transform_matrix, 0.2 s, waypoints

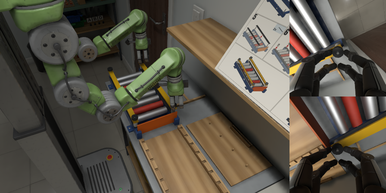R 491 -174 110, 13 -3 -99, 47 88 3, 29, tips 18 -23 147, 18 22 147, -18 9 143, -18 -9 142. L 493 226 110, 7 -3 -100, 47 88 0, 28, tips 20 22 147, 18 -22 147, -18 -9 142, -18 8 142. Base. Camera 118 -758 799, 25 69 -68, 92 -39 -5
right matrix: -0.876 0.465 0.130 0.491 0.466 0.884 -0.031 -0.174 -0.129 0.033 -0.991 0.110; gripper: 0.029; thumb: 0.018 -0.023 0.147; index: 0.018 0.022 0.147; middle: -0.018 0.009 0.143; ring: -0.018 -0.009 0.142
left matrix: -0.882 0.467 0.067 0.493 0.466 0.884 -0.033 0.226 -0.075 0.002 -0.997 0.110; gripper: 0.028; thumb: 0.020 0.022 0.147; index: 0.018 -0.022 0.147; middle: -0.018 -0.009 0.142; ring: -0.018 0.008 0.142
base: 0.000 0.000 0.000

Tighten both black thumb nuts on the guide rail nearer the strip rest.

right matrix: -0.875 0.466 0.130 0.490 0.466 0.884 -0.032 -0.173 -0.130 0.033 -0.991 0.110; gripper: 0.046; thumb: 0.019 -0.032 0.147; index: 0.018 0.031 0.147; middle: -0.018 0.027 0.146; ring: -0.018 -0.028 0.145
left matrix: -0.882 0.466 0.067 0.493 0.465 0.885 -0.033 0.226 -0.075 0.002 -0.997 0.110; gripper: 0.046; thumb: 0.019 0.032 0.147; index: 0.018 -0.031 0.147; middle: -0.018 -0.027 0.146; ring: -0.018 0.027 0.146
